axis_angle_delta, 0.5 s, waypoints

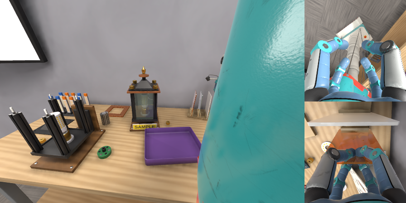R 95 -834 930, 0 0 -100, -52 -85 0, 2, tips 0 -7 122, 8 0 122, 0 8 122, -8 0 122. L 271 330 1183, -1 2 -100, 98 17 0, 35, tips 0 24 123, 24 0 123, 0 -25 123, -24 0 123. Base. Head -57 24. Camera 126 -78 1167, 49 -77 -41, -84 -54 0

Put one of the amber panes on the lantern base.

right position: 0.1 0.1 4.1; rotation: 0.20 -0.95 -0.23 0.3; gripper: 0.0; thumb: 0.0 2.8 -2.5; index: -3.8 0.0 -4.1; middle: 0.0 -3.9 -4.3; ring: 3.8 0.0 -4.2
left position: 0.0 0.0 0.0; gripper: 3.5; thumb: 0.0 -0.1 0.0; index: 0.0 0.0 0.0; middle: 0.0 -0.1 0.0; ring: 0.0 0.0 0.0
